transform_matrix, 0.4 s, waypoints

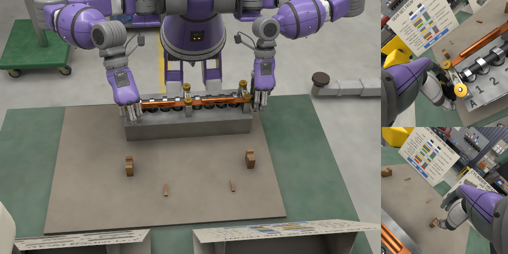R 528 -226 215, 0 0 -100, 96 26 0, 31, tips 15 24 124, 24 70 126, 7 70 125, -10 40 66. L 387 160 119, -16 0 -99, -99 -1 16, 80, tips 15 0 125, 24 -95 126, 7 -95 125, -10 -42 56. Base. Camera 1261 -134 1001, -65 6 -76, 8 100 1
right matrix: -0.264 0.964 0.004 0.528 0.964 0.264 0.004 -0.226 0.003 0.005 -1.000 0.215; gripper: 0.031; thumb: 0.015 0.024 0.124; index: 0.024 0.070 0.126; middle: 0.007 0.070 0.125; ring: -0.010 0.040 0.066
left matrix: 0.007 -0.987 -0.159 0.387 -1.000 -0.006 -0.004 0.160 0.003 0.159 -0.987 0.119; gripper: 0.080; thumb: 0.015 0.000 0.125; index: 0.024 -0.095 0.126; middle: 0.007 -0.095 0.125; ring: -0.010 -0.042 0.056
base: 0.000 0.000 0.000

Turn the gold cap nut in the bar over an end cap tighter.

right matrix: -0.264 0.964 0.004 0.528 0.964 0.264 0.004 -0.226 0.003 0.004 -1.000 0.215; gripper: 0.032; thumb: 0.014 0.024 0.124
left matrix: 0.007 -0.987 -0.160 0.388 -1.000 -0.006 -0.004 0.160 0.003 0.160 -0.987 0.119; gripper: 0.093; thumb: 0.015 0.006 0.125; index: 0.024 -0.102 0.126; middle: 0.007 -0.102 0.125; ring: -0.010 -0.040 0.065
